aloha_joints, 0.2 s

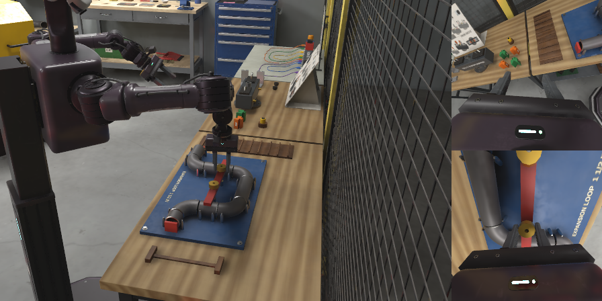R joints 100 39 -113 97 -71 5 97, 494 -184 75, 1 0 -100, -78 63 0, 33. L joints 72 90 -70 113 -42 6 -128, 556 334 237, 66 -39 -64, -73 -54 -42, 67. Torso joints 744. Base. Camera -248 -1292 818, 50 74 -45, 83 -55 2
[1.251, 1.571, -1.218, 1.967, -0.728, 0.108, -2.229, 0.61, 1.741, 0.677, -1.979, 1.699, -1.245, 0.086, 1.694, 0.30, 0.744, 0.000, 0.000, 0.000]

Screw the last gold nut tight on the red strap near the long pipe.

[1.253, 1.571, -1.216, 1.968, -0.732, 0.108, -2.227, 0.61, 1.733, 0.682, -1.966, 1.692, -1.260, 0.089, 2.162, 0.21, 0.742, 0.000, 0.000, -0.001]
